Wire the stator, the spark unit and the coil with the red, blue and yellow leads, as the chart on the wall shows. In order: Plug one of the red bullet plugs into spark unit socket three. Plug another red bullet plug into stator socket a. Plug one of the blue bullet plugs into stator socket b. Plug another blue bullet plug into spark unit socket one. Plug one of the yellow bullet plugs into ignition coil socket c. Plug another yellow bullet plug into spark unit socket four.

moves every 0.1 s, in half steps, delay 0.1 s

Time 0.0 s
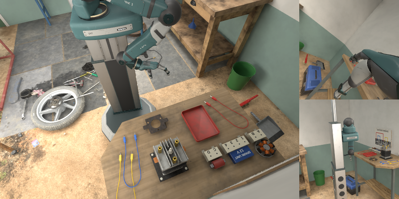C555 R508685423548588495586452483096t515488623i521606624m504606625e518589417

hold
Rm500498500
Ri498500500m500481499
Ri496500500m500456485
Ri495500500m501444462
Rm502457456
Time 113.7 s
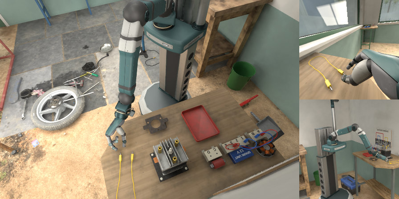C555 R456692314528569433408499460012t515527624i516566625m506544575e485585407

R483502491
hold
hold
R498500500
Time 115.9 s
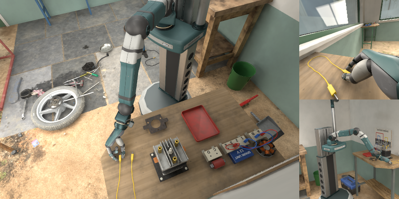C555 R457699305530567432409500459005t516532624i516562626m506544575e486596404

Rt498505500i500493500
Rt499502499i500496499m500500499
Rt499502499m500500498
Rm500500497
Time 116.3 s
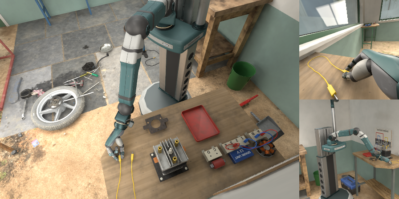C555 R457699305530567432409500459001t516535625i516559627m506544575e486596404

Rm500500497
hold
hold
R502502498514492507500
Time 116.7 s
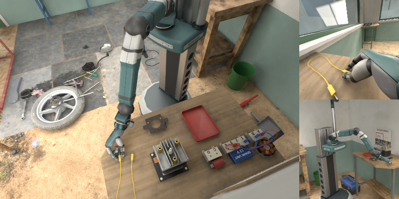C555 R457699305530567432409500459001t516535625i516559626m506544571e486596404

R502500496529484514500
R502498496533478518500
R500498496533474518500
R500500496533472520500
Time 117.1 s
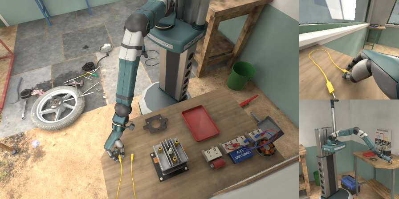C555 R457699304530582450415499448001t516535625i516559626m506544571e486594404

R502500496529470520500
R502500496525468522500
R502502496523466523500
R502502496522464523500
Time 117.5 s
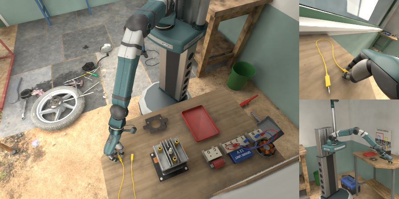C555 R457698304525593473427499431001t516535625i516559626m506544571e487594404

R504502496520464523500
R504502496518462523500
R504502496514462525500
R506502496512462525500
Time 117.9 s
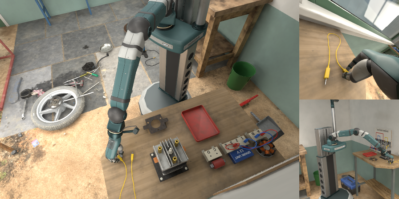C555 R457698304510599494452500412001t516535625i516558626m506544571e487597403

R508502497510462525500
R508502497508462526500
R506504500508462528500
R506504500506462528500
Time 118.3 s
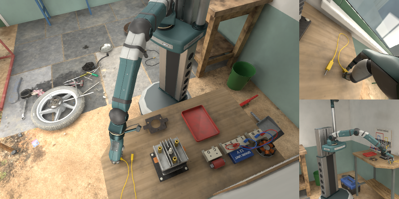C555 R457698304494600501475499403001t516535625i516558626m506544571e489598402

R506504500504462528500
R506506502500462530500
R506506502498464530500
R506506504496466530500
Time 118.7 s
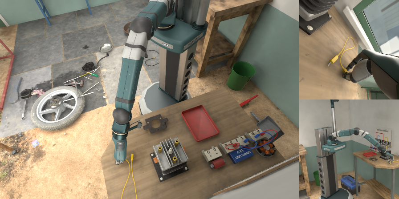C555 R458698304469595497508499400001t516535625i516558626m506544571e490596402

R506506504494466532500
R506508504492468535500
R504508506490470535500
R504508506488474533500
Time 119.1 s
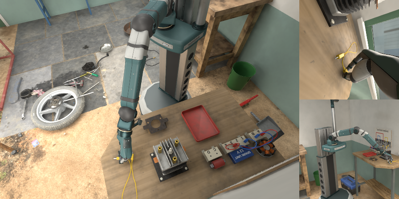C555 R458698304449584482532500405001t515535625i516558626m506544571e492594402

R504506504488478531500t501502499m500500499
R502506502493488518500
R500504502496496506500
R500502502
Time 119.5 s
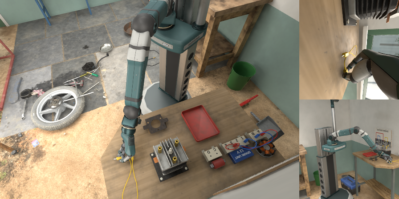C555 R458699304438572469544500410001t516535624i516558626m506544571e493593402

R500502500
R500500500t501505499i501495498
R500486500t502512497i502489496m500500499
R500468500t503520493i504481492m500500497
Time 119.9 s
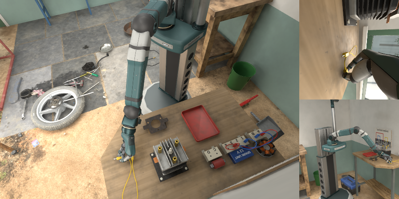C555 R458699304438572469544500410001t516535624i516558626m506544570e493593402

R500434500t502517494i502485494
R500408502t501509497i500491497m500500497
R502384502t502510496i500489496m500500497
R504372502t502509497i501491497m500500497
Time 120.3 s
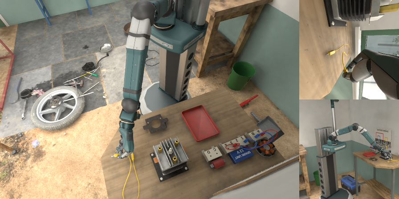C555 R458682304438572469544500410000t516536624i516557625m506544567e493583405

R504366504500500500500t502511496i502490496m500500497
R507364508498500500500t502513495i502487495
R508364507496500500500t502511497i502490497m500501498
R508366507496498502500t502513496i502488496
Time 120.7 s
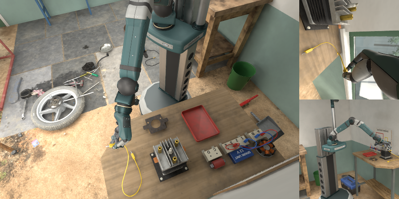C555 R460653305438571468545498411000t516536624i516557625m506544564e497564415

R509368509t502511496i502489496
R509366509496500500500t502510497i501491497
R508364507496500500500
R508364507496500500500
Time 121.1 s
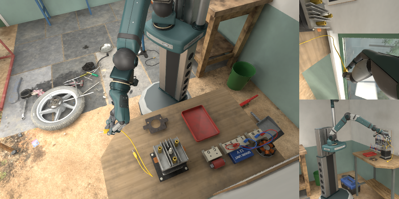C555 R462627307437570465546497411000t516536624i516557625m506545563e501550426

R506366506496500502500
R504366504496500502500
R502366504496500502500
R502370504496500502500
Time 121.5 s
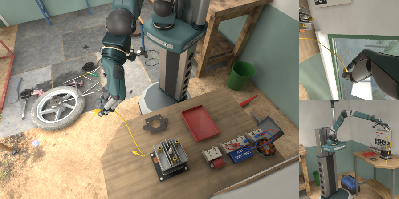C555 R464593308437568462546494412000t516536624i516557625m506545563e504542436

R504384504494500500500
R508404501494500500500t502511496i502490496
R508432501494500498500t502510497i502491497
R508462503494502496500
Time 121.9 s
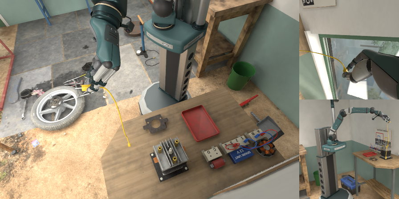C555 R465569309437566459547491412000t516536624i516557625m506545563e505539440

R506486506493506488500i501491497
R505498508491512479500
R503504510486518469500
R501506510484522463500
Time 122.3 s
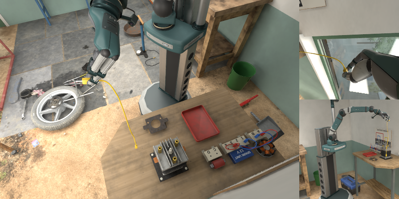C555 R467566310441570459541482410000t517536624i516557625m506545563e506538442

R501508512483524457500
R501512512483524455500
R499528512483524455500
R501550514481524453500
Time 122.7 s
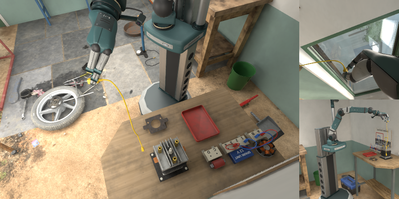C555 R468568312458581459515462409000t517536624i516557625m506545563e506536445

R509582517481524453500
R522608523483520453500
R540618529483518453500
R556620536481514453500
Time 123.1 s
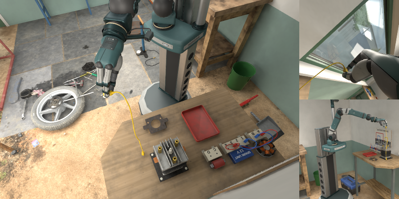C555 R471586316480586453483450415000t517536624i516557625m506545563e506535449

R573616539483512453500
R585610537485508451500
R590606528485506451500
R592606522487504451500
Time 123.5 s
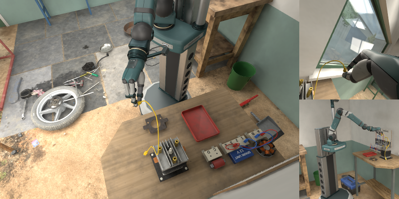C555 R490614325510580441454451426000t517536624i516557625m506545563e509534448

R593604514489502451500
R597604506489500451500
R612604495491496450500
R625604486493492452500
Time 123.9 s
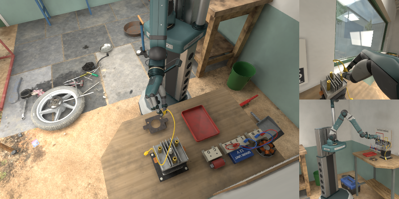C555 R508634327533568435439463430000t517536624i516557625m506545563e511541436

R629602482495490458500t501511496i501490496
R625598476496488468500t501513495i502487495
R616592470499486478500t502516494i503485494
R606588465499486486500t502518493i503483493
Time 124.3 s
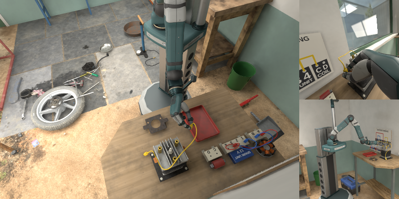C555 R539658323559550436436481426000t516536624i516557625m506545563e521558417

R592578460500486494500t502520492i503481492
R575568457500488500500t503522491i504479491
R563556456498490500500i504479491
R553546458498492500500
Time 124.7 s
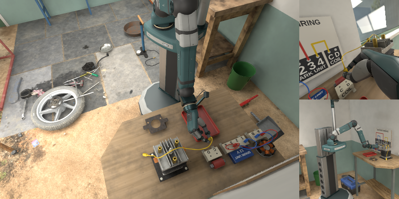C555 R559675314567547442442484420000t516537624i516557625m506545563e530576406

R540536463500494502500
R530524470500496502500
R517514481
R507506490t502519493i503482493
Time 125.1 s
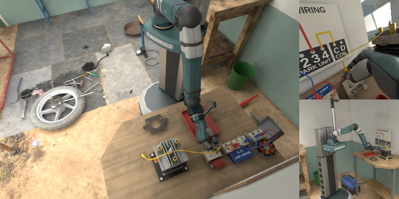C555 R567683308569547445446484418000t516537624i516557625m506545563e535588402

R502502496500500500500t502512496i502489496m500500499
Rt501509497i501491497
hold
hold
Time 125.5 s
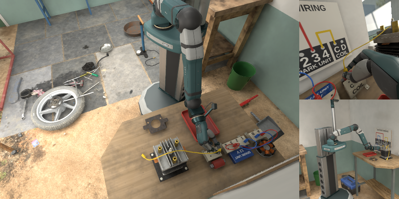C555 R568684307569547445446484418000t517536624i516557625m506545562e536590402

hold
R500484500
R500464500
R494436502
R482408501500502500500
